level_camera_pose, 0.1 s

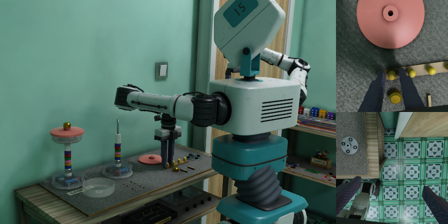R 358 305 1844, 0 100 0, 81 0 59, 128. L 16 589 1613, 0 100 0, 69 0 72, 29. Base. Camera 621, 1 21 98, 100 -3 0
R589576711500600500581500559128 L504647653500600500569500572029 B500500500

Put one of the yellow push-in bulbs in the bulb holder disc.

L504647653500600500569500572000
